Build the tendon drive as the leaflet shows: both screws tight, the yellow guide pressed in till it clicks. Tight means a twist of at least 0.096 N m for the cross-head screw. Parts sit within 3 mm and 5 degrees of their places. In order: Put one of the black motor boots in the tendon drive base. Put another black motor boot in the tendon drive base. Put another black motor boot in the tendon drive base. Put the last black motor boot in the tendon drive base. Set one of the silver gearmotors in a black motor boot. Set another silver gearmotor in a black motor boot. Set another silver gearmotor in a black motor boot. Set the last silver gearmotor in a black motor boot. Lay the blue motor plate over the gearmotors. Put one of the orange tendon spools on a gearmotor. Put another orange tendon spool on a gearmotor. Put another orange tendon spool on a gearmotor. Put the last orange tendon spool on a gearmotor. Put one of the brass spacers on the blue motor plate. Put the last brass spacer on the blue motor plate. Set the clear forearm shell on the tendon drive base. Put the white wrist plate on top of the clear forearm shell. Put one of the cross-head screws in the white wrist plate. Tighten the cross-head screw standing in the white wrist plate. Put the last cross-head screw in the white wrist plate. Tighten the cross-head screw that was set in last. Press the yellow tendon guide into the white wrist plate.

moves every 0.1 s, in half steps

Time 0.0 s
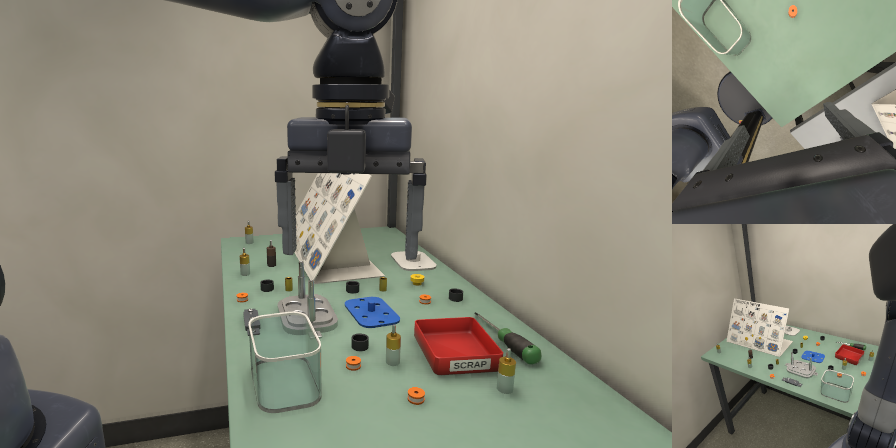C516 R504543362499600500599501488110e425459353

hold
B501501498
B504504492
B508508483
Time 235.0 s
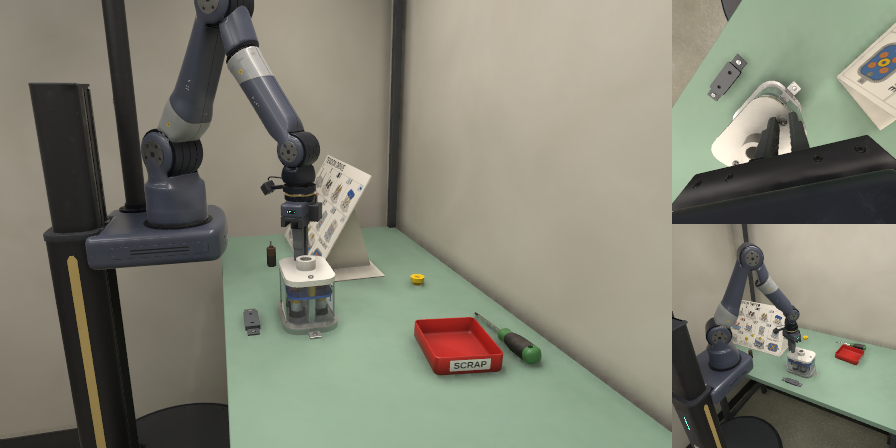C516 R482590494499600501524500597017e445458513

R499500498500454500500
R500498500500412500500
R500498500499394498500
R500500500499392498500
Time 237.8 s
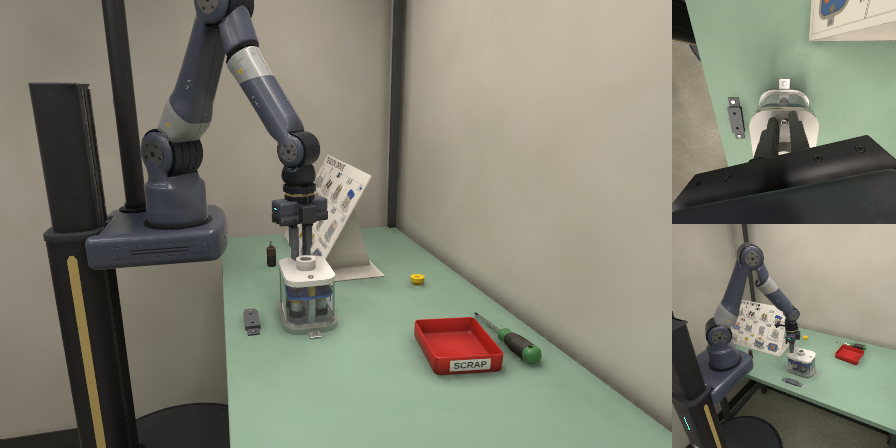C516 R482590493499600501580500560017e445458513

R498500501499436498500
R498498501
R498498501500498500500
R500500500500500500483
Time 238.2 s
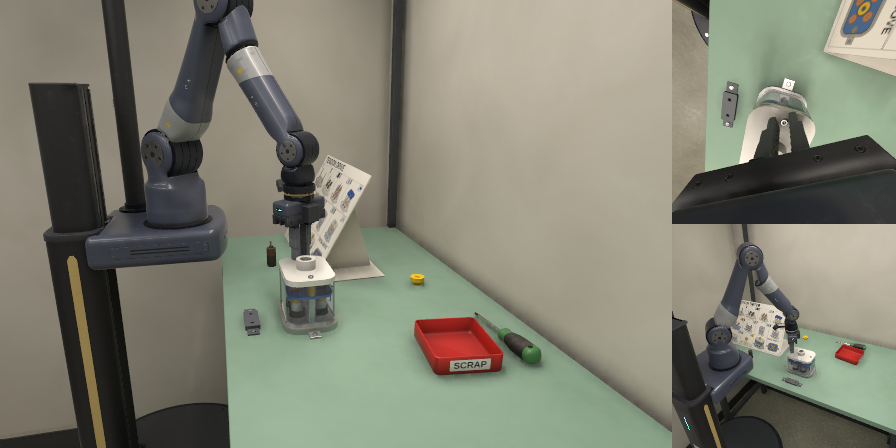C516 R482590493499600501567500574016e444458513

R500500500
hold
hold
R500500500500508500500
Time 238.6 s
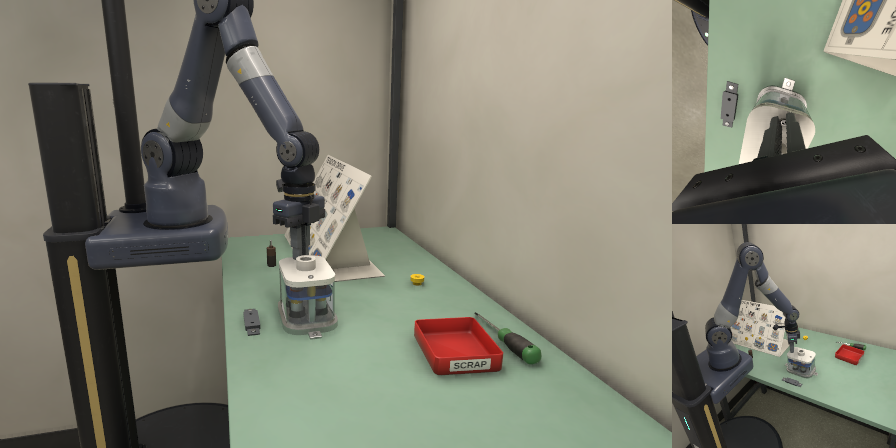C516 R482590493500600500567500574010e444458513

R500500500500546500500
R500500500500586500500
R500500500500606500500
R498500501500612500500
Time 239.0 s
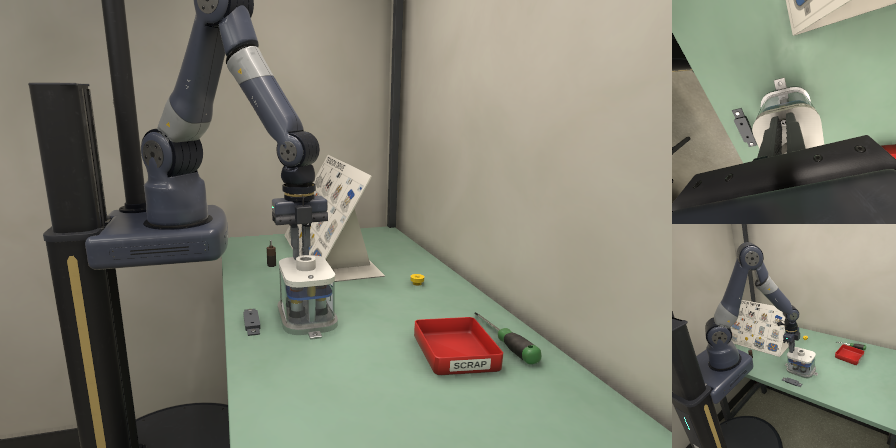C516 R482590493500600500598500519010e444458513

R498500501500610500500
R498500501500608500500
R498500501500610500500
R498500501502612499500
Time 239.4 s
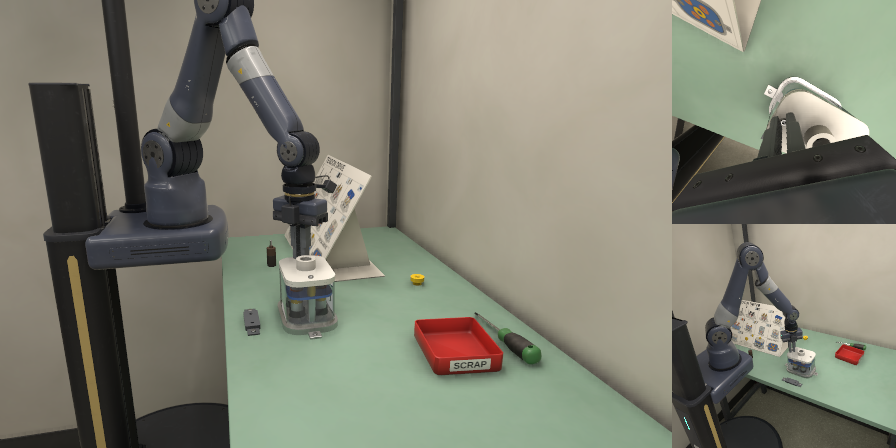C516 R482590493500600500580500441010e445458513

R498500501502610499500
R498500501501610502500
R498500501501610502500
R496500501502610499500
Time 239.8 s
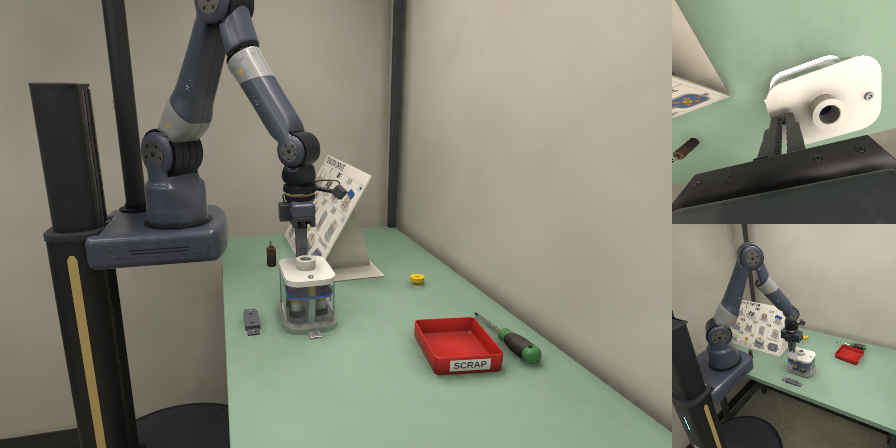C516 R482590493499600500511500401010e445458513

R496500501502610499500
R496500501501612502500
R497500503501612502500
R497500503500610500500
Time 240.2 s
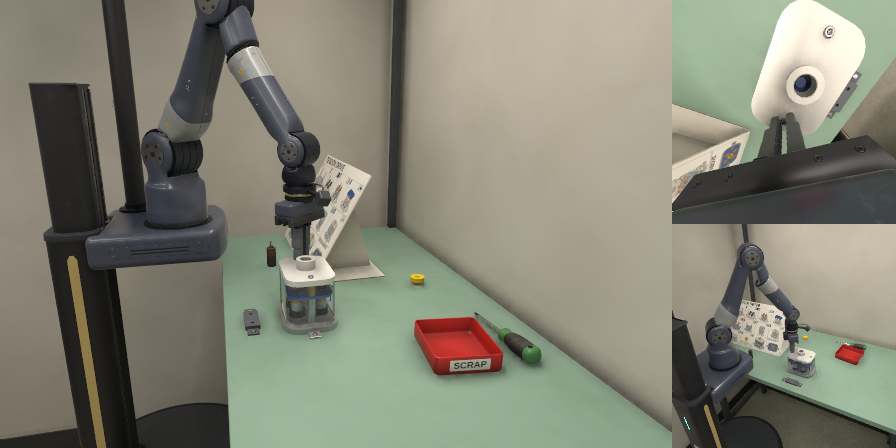C516 R482590493499600500434500425010e445458513

R497500503500610500500
R497500503502608499500
R499500502502608499500
R499500502500610500500
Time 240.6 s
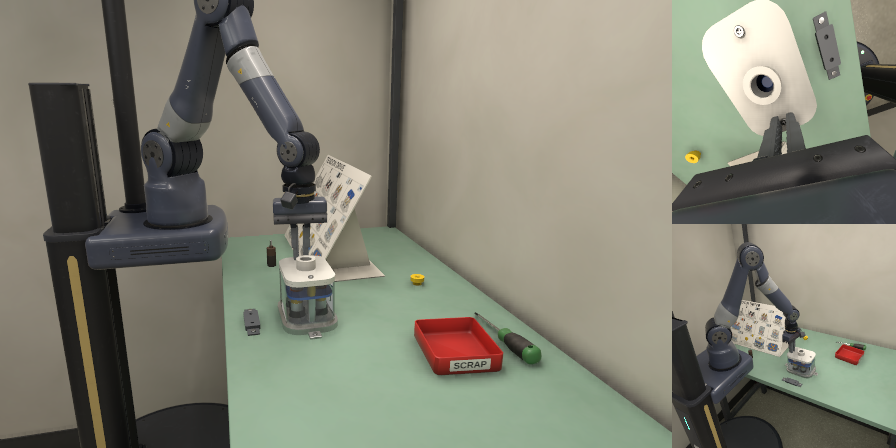C516 R482590493499600500400499497010e445458513

R499500502500610500500
R499500502502610499500
R499500502502610499500
R499500502500612500500
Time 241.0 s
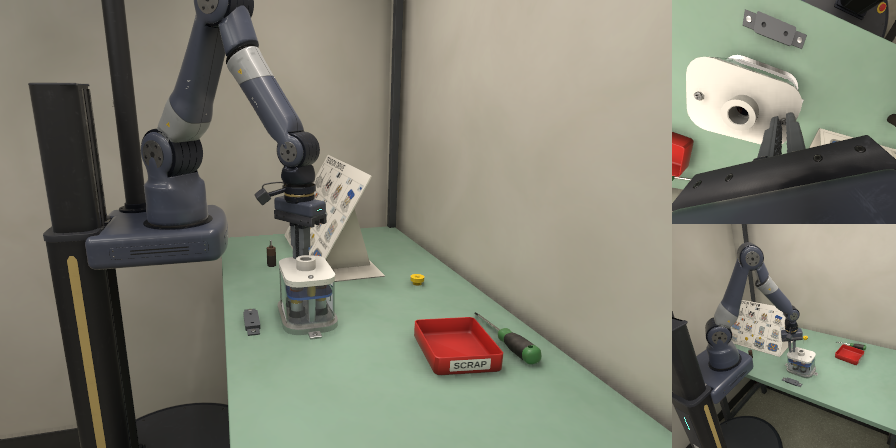C516 R482590493499600500431499572010e445458513

R499500502500610500500
R499500502500610500500
R499500502500610500500
R501500502500602500500
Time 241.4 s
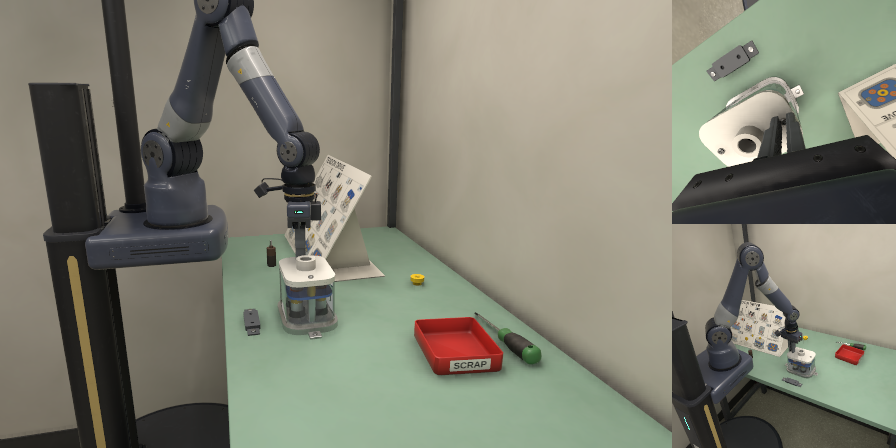C516 R482590493499600500496500600010e445458513

R501500502500566500500
hold
hold
hold
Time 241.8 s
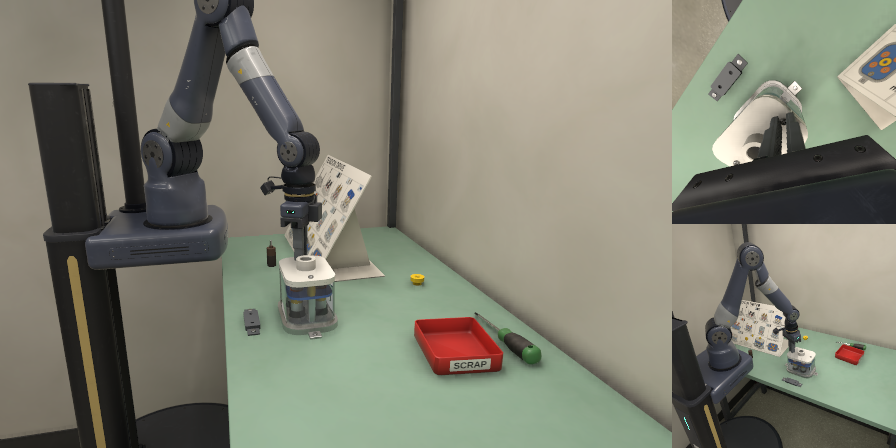C516 R482590493499600500525500597010e445458513

R501500502500500500510
R501500502500500500507
hold
hold
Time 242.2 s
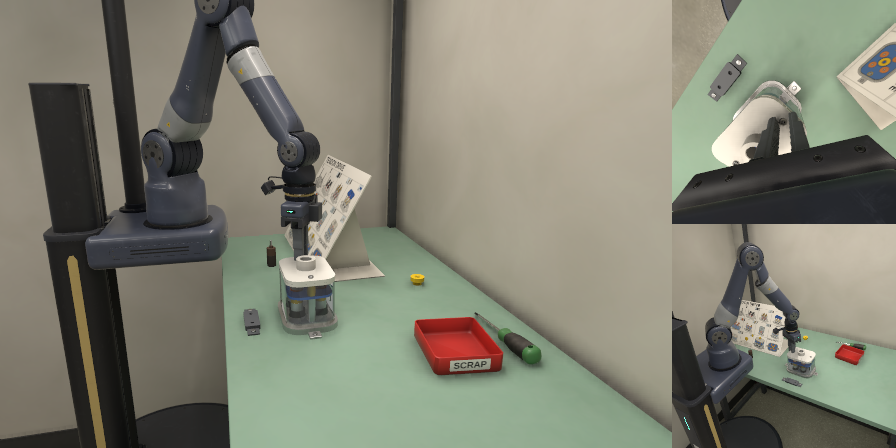C516 R482590494499600500525500597017e445458513

R498500499500474500500
R498500499500432500500
R498500501500402500500
R498500501500392500500
